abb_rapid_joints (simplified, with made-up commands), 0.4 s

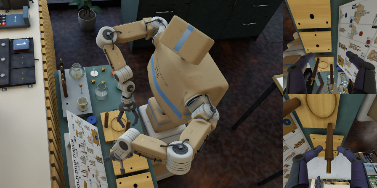R joints 97 0 -112 110 -39 -14 20, 288 78 116, 5 50 -86, -99 11 0, 38, tips 0 -28 145, 0 27 147. L joints 117 38 -122 100 -62 23 -34, 412 264 178, -2 -17 -98, 99 -11 0, 90, tips 0 53 146, 0 -53 146. Torso joints 465. Base. Camera 614 665 1436, -29 -47 -83, -93 35 13
T_ROB_R: MoveAbsJ [97.2,0.1,-111.9,109.7,-39.1,-13.8,20.2], v10, fine, tool0;
T_ROB_R: g_MoveTo 38.1;
T_ROB_R: Set_thumb [0.0,-27.8,145.5];
T_ROB_R: Set_index [0.0,26.9,146.6];
T_ROB_L: MoveAbsJ [117.2,37.5,-122.4,99.6,-62.0,22.7,-34.1], v10, fine, tool0;
T_ROB_L: g_MoveTo 89.7;
T_ROB_L: Set_thumb [0.0,53.0,146.1];
T_ROB_L: Set_index [0.0,-53.3,146.5];
Set_torso [464.6];
Set_base [0.0,0.0,0.0];

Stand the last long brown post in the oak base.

T_ROB_R: MoveAbsJ [98.5,0.3,-110.8,110.4,-40.1,-13.0,21.4], v20, fine, tool0;
T_ROB_R: g_MoveTo 38.2;
T_ROB_R: Set_thumb [0.0,-27.9,145.5];
T_ROB_R: Set_index [0.0,26.9,146.5];
T_ROB_L: g_MoveTo 89.8;
T_ROB_L: Set_thumb [0.0,53.2,146.0];
T_ROB_L: Set_index [0.0,-53.0,146.1];
Set_base [0.2,0.1,0.0];
